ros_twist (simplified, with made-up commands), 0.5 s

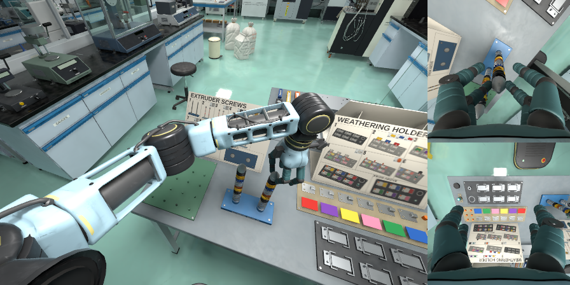R 360 -427 432, 0 0 -100, 0 100 0, 112, tips 19 -66 131, 19 66 131, -19 66 131, -19 -66 131. L 475 -71 246, 0 0 -100, -87 -49 0, 45, tips 19 31 131, 19 -31 131, -19 -18 132, -19 19 133. Base. Head 19 46. Camera 130 23 687, 66 23 -72, 32 -95 0

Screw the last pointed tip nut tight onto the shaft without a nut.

right_twist: {linear: {x: 0.000, y: 0.000, z: 0.000}, angular: {x: 0.00, y: 0.00, z: 0.00}}
right_gripper: {position: 0.112}
right_thumb: {thumb_x: 0.000, thumb_y: 0.000, thumb_z: 0.000}
right_index: {index_x: 0.000, index_y: 0.000, index_z: 0.000}
right_middle: {middle_x: 0.000, middle_y: 0.000, middle_z: 0.000}
right_ring: {ring_x: 0.000, ring_y: 0.000, ring_z: 0.000}
left_twist: {linear: {x: -0.037, y: 0.008, z: 0.000}, angular: {x: 0.00, y: 0.00, z: -2.22}}
left_gripper: {position: 0.045}
left_thumb: {thumb_x: 0.000, thumb_y: 0.000, thumb_z: 0.000}
left_index: {index_x: 0.000, index_y: 0.000, index_z: 0.000}
left_middle: {middle_x: 0.000, middle_y: 0.000, middle_z: 0.000}
left_ring: {ring_x: 0.000, ring_y: 0.000, ring_z: 0.000}
cmd_vel: {linear: {x: 0.000, y: 0.000}, angular: {z: 0.000}}
head: {pan: 0.00, tilt: 0.00}
